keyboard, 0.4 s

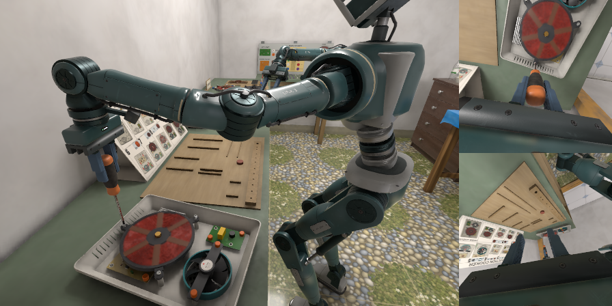R 176 253 1090, -41 70 -59, 83 1 -56, 46. L -276 280 442, 0 100 1, -22 1 -97, 29. Base. Camera 1275, 0 47 88, 100 1 0

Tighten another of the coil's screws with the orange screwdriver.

L> a2 e50 x13
